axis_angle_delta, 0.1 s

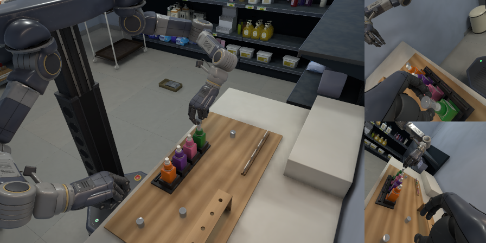R 465 -347 231, 12 32 -94, 32 88 34, 36, tips 15 22 124, 24 72 125, 6 72 125, -10 40 66, -22 40 59. L 449 110 169, 0 0 -100, 27 96 0, 18, tips 16 -30 124, 24 -63 125, 6 -62 125, -10 -43 57, -22 -42 52. Base. Camera 859 -578 803, -45 63 -63, 84 55 -5

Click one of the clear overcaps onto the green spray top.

right position: 0.0 0.0 0.0; gripper: 3.5; thumb: 0.0 0.0 0.0; middle: 0.0 0.0 0.0; ring: 0.0 0.0 0.0; little: 0.0 0.0 -0.1
left position: 0.0 0.0 0.0; rotation: -0.52 0.78 -0.35 0.1; gripper: 0.2; thumb: 0.1 -0.6 -0.1; index: -0.1 0.3 -0.1; middle: 0.0 0.2 -0.1; ring: 0.0 0.1 0.1; little: 0.1 0.1 0.0
base: 0.0 0.0 0.0
